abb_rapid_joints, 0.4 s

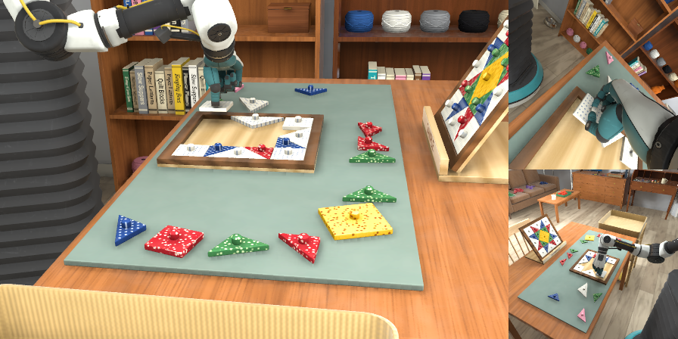R joints 21 26 85 62 -96 -74, 460 -303 53, 1 0 -100, 20 98 0, 3, tips 18 33 106, 19 58 108, 7 45 64, -10 41 58, -21 41 52. Torso joints 361. Base. Camera 332 -1500 414, 15 91 -39, 98 -18 -3
MoveAbsJ [21.3,26.4,84.9,62.0,-96.2,-73.8], vmax, fine, tool0;
g_MoveTo 3.0;
Set_thumb [17.8,33.4,106.1];
Set_index [18.7,58.0,107.8];
Set_middle [6.6,44.8,64.1];
Set_ring [-9.9,41.4,57.7];
Set_little [-21.5,41.0,52.2];
Set_torso [360.7];
Set_base [0.0,0.0,0.0];

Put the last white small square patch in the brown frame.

MoveAbsJ [20.6,28.1,84.5,63.7,-96.5,-74.9], vmax, fine, tool0;
g_MoveTo 0.0;
Set_thumb [17.7,34.9,105.0];
Set_index [18.7,54.4,106.2];
Set_middle [6.6,44.3,64.4];
Set_ring [-10.0,41.5,57.6];
Set_little [-20.9,40.6,52.3];
Set_base [-0.1,0.0,0.0];
